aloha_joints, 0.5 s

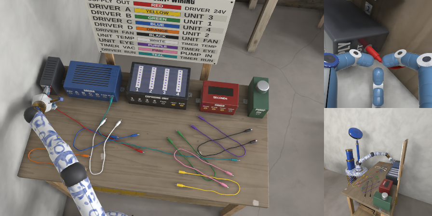R joints -32 53 20 50 -48 44 -110, 699 438 59, 68 18 -71, -74 18 -65, 16, tips 0 -16 133, 14 8 133, -14 8 133. Torso joints 367. Base. Camera 62 -193 1478, 41 5 -91, 12 -99 0
[-0.553, 0.924, 0.347, 0.869, -0.842, 0.773, -1.923, 0.11, 0.000, -0.016, 0.133, 0.014, 0.008, 0.133, -0.014, 0.008, 0.133, 0.367, 0.000, 0.000, 0.000]

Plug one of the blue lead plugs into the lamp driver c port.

[-0.558, 0.788, 0.347, 1.013, -0.835, 0.788, -1.876, 0.14, 0.000, -0.018, 0.132, 0.016, 0.009, 0.132, -0.015, 0.009, 0.133, 0.367, 0.000, 0.000, 0.000]
